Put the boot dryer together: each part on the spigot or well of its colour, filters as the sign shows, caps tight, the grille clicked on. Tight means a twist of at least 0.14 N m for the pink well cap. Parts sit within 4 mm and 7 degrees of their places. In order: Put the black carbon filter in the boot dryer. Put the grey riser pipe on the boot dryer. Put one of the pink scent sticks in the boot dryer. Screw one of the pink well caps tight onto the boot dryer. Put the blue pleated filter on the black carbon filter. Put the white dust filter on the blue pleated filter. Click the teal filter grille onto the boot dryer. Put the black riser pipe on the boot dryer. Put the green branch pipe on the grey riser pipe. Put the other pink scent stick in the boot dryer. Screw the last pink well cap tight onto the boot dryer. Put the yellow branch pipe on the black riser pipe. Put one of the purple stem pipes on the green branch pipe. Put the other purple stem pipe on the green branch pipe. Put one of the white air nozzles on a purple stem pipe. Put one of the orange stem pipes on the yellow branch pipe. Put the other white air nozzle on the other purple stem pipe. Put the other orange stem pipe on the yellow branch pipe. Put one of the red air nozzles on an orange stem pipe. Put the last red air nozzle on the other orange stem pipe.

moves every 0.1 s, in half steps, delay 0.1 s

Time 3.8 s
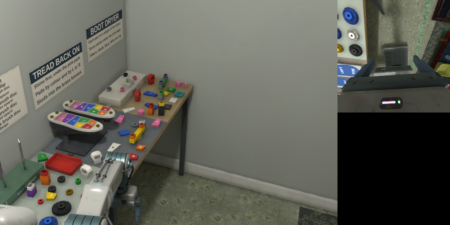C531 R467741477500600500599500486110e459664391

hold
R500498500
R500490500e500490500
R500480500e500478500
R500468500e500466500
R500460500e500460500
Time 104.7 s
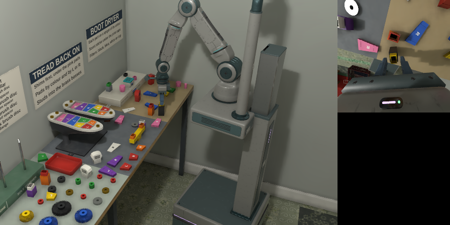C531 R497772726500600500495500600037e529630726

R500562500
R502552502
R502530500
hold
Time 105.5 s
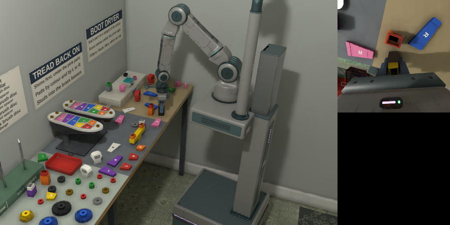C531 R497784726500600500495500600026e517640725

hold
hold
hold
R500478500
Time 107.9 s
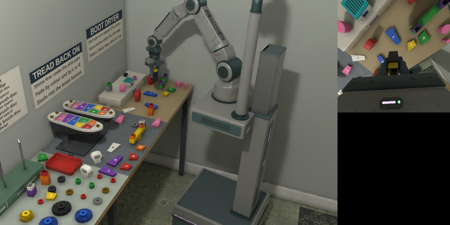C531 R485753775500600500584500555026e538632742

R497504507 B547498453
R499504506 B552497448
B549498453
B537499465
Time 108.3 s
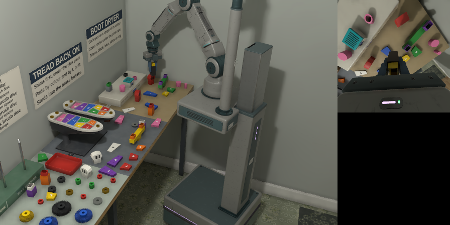C531 R482753800500600500590500544026e531632758

B520500483
R499498496 B505500502
B499500523
R499498496 B498500543
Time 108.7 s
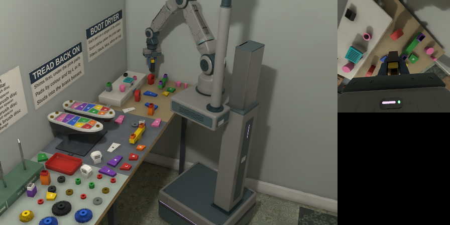C531 R480753808500600500592500540026e527632768

B500500559
R498500498 B500500566
R500498498 B500500566
B500500559
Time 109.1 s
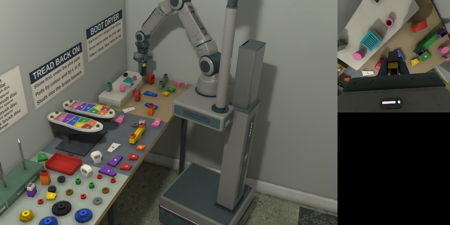C531 R465753791500600500584500554026e518632760

B500500545
B500500526
hold
R503500504
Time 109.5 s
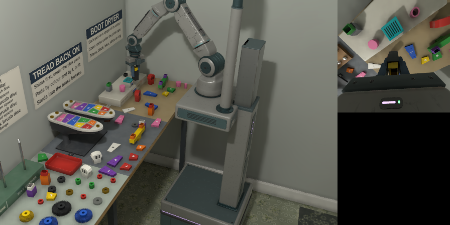C531 R456753777500600500577500564026e512632751

hold
hold
hold
hold
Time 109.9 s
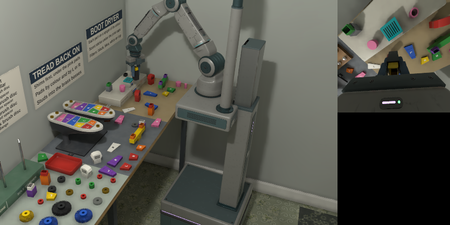C531 R456753778500600500577500563026e512632751

R493502519500510500500
R487504543500522500500
R477506569500538500500
R471506582500550500500
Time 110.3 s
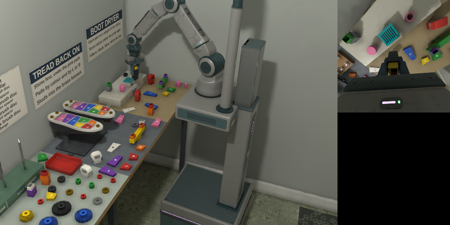C531 R455753784500600500583500555026e511633753

R469506591500556500500
R469506593500560500500
R469504593500562500500
R469502591500562502500
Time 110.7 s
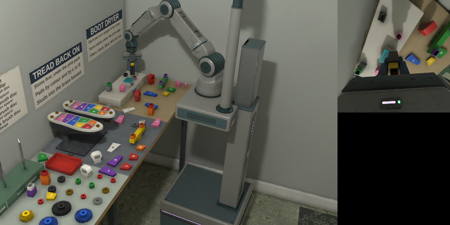C531 R448755802500600499598500518026e505642759

R469504593502560502500
R469506593502558500500
R475512577500548500500
R481520556500534500500
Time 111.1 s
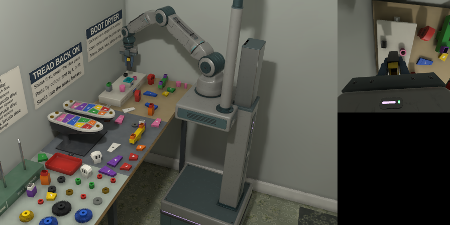C531 R442756820501600500597499476026e499655765

R491528530500518502500
R496530511
R498526502
R500518500502500500500
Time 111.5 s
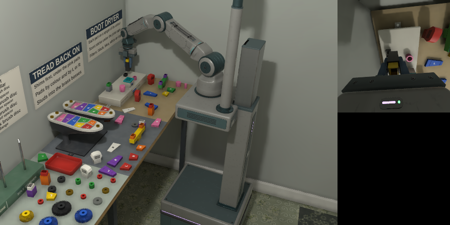C531 R440761826500600500594500465026e497665769

R500512500
hold
hold
hold
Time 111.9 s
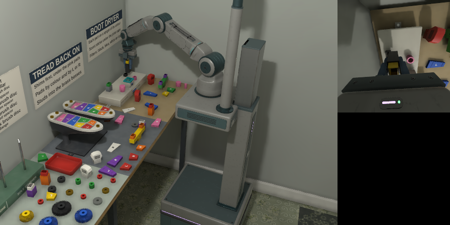C531 R440763826500600501594500465026e496666769

R492504501
R482510503500502498500
R476518504
R477520506
R485522505502500500500
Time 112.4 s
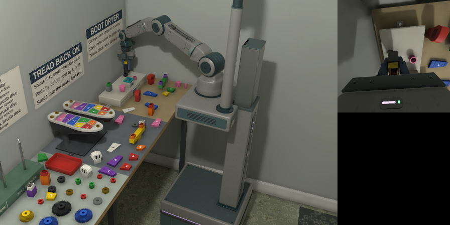C531 R437765827501600500593499464026e494671770

R494522501
R500524498
R502524500
R500520500
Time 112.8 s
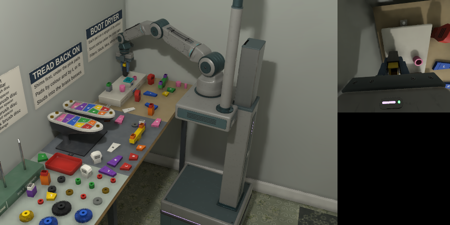C531 R435770827501600501593500464026e493675770

R500514500
R502510500
hold
hold
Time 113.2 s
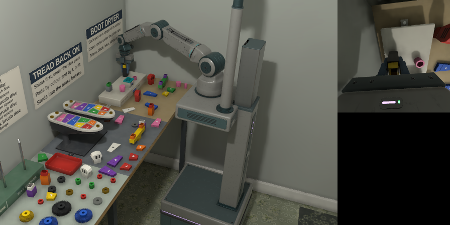C531 R435772827501600501593500464026e492677771

R502510500500500500514
hold
hold
hold
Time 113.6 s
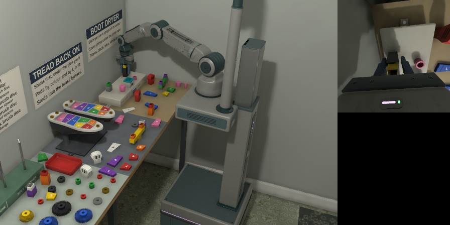C531 R435773827500600501593500464040e492677771

R500484500
R498462500
R500438500
R502418500
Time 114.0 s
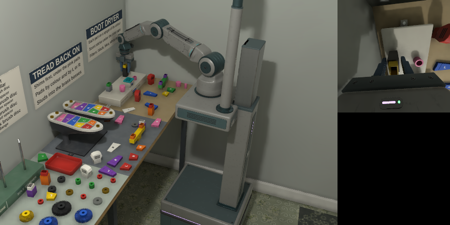C531 R435768827500600501593500464040e493675771

R514420498500500498506
R535436494500498498500
R565460489
R591476486500498500500
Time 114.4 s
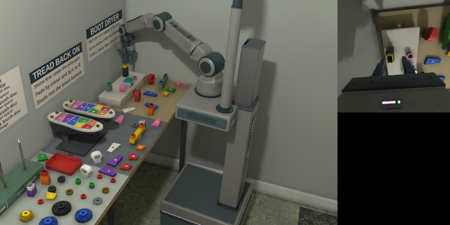C531 R440754826501600501594499465046e496664768

R609490483500496500500
R613498483e564424497
R614504480498496500500e565434499
R615506482498496500500
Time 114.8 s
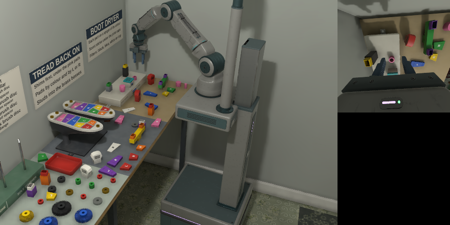C531 R461752823501600501594500467046e507647766

R615508482498496500500
R613512483
R609524483500498500500
R601538485500496500500
